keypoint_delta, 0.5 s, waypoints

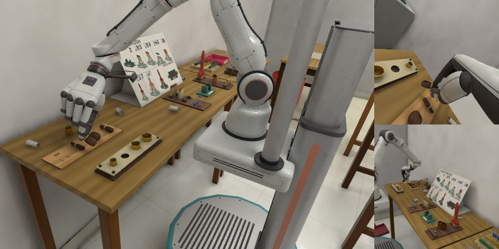R -295 450 695, -21 94 -26, -2 -27 -96, 2, tips 21 50 176, 23 81 178, 9 64 89, -14 61 80, -31 60 72. Base. Camera 535, 4 49 87, 100 -8 0

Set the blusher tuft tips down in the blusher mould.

R609501541423450448438453460t501508498i501493498m500500500r500500500l501499500 B500500500
